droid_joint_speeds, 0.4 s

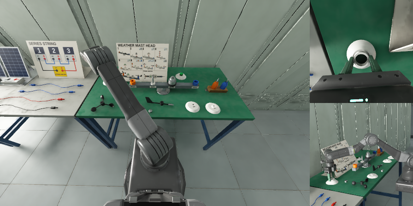R joints -40 65 34 0 82 41, 651 411 36, -1 0 -100, -1 -100 0, 46. Torso joints 350. Base. Head 0 50. Camera -91 2 588, 64 0 -77, 0 -100 0

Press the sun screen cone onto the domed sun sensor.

[-0.01, -0.27, 0.23, 0.00, 0.04, 0.01, 0.67, 0.000, 0.000, 0.000, 0.000, 0.00, 0.00]
